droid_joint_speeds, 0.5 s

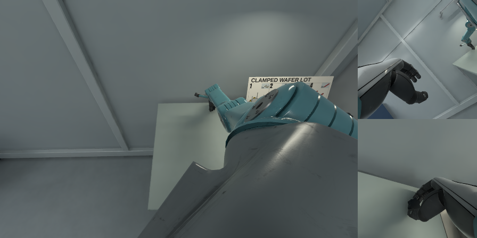R joints 24 38 27 32 -7 -44 53, 338 -740 745, 1 0 -100, 9 -100 0, 28, tips 15 24 124, 21 67 126, 4 67 125. L joints -27 23 44 132 108 -72 -56, 297 289 1036, 40 -51 -76, -52 56 -64, 40, tips 15 -20 124, 22 -74 125, 4 -74 125. Torso joints 362. Base. Head -54 49. Camera 97 -63 1415, 39 -53 -75, -81 -59 0

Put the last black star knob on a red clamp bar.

[-0.37, -0.12, 0.14, 0.99, 0.11, -0.67, -0.05, 0.86, 0.000, 0.000, 0.000, 0.000, 0.000, 0.000, 0.000, 0.000, 0.000, 0.00, 0.00, 0.00, 0.00, 0.00, 0.00, 0.00, 0.58, 0.000, 0.000, 0.000, 0.000, 0.000, 0.000, 0.000, 0.000, 0.000, 0.000, 0.000, 0.000, 0.000, 0.00, 0.00]
